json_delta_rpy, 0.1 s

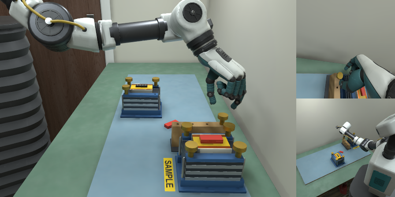R 537 -578 144, -1 2 -100, 53 -85 -2, 21, tips 15 21 124, 15 72 125, 7 43 74, -10 40 66, -21 39 59. Base. Camera 120 -961 398, 43 80 -41, 88 -47 -1

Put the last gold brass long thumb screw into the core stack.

{"arm": {"position": {"x": 0.2, "y": -0.8, "z": -2.1}, "rotation": {"roll": 0.2, "pitch": 0.1, "yaw": -0.3}}}
